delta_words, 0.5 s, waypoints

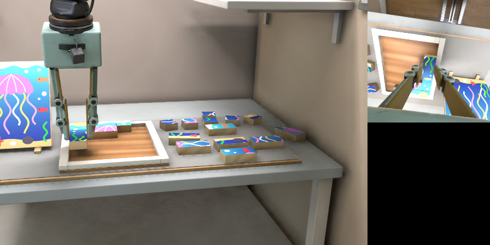R -241 343 998, -4 99 17, -98 0 -21, 38. Base. Camera 1164, 1 31 95, 100 -2 0

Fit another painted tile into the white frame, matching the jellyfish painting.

R left 2 down 13 away 2 close 9 B500500500
